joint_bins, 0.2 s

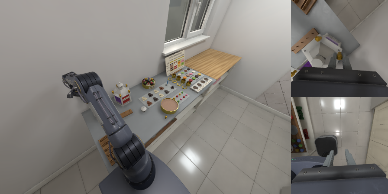R joints -27 -10 -30 118 -27 72 6, 300 -307 314, 0 0 -100, 0 -100 0, 35. L joints 87 34 -14 55 11 72 121, 25 770 205, 0 0 -100, -64 77 0, 18. Torso joints 560. Base. Head 47 46. Camera 25 62 795, 47 51 -72, 74 -68 0

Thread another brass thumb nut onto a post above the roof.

128 128 128 128 128 128 128 82 128 131 127 129 130 124 133 34 128 128 128 128 128 128
